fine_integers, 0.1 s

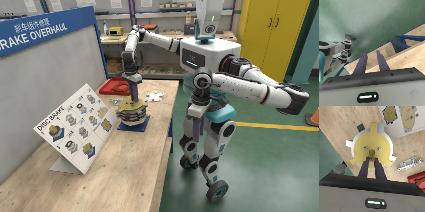R 474 -118 160, 0 0 -100, 28 -96 0, 20. L 380 360 189, 0 0 -100, 86 50 0, 36. Base. Camera 767 798 707, -37 -75 -54, -88 47 -6
47419,-11777,16003,31053,4506,-46,2029,37989,36049,18869,-15660,-27213,-2,3567,0,0,0

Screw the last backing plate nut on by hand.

47416,-11776,16003,28930,12135,-30,2028,37989,36048,18870,-15659,-27211,-2,3567,-2,-3,-1
